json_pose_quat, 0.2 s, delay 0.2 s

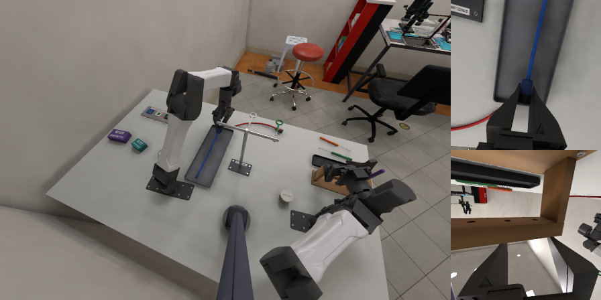R 274 -328 913, 96 23 -16, -26 93 -25, 75. L 375 169 855, -24 5 -97, 10 99 3, 21. Camera -92 17 1432, 52 13 -84, 25 -97 0
{"right": {"position": [0.274, -0.328, 0.913], "rotation": [0.650, -0.182, 0.738, -0.008], "gripper": 0.075}, "left": {"position": [0.375, 0.169, 0.855], "rotation": [0.121, -0.048, -0.991, -0.020], "gripper": 0.021}}

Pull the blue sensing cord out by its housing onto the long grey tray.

{"left": {"position": [0.380, 0.168, 0.828], "rotation": [0.148, -0.049, -0.987, -0.027], "gripper": 0.011}}
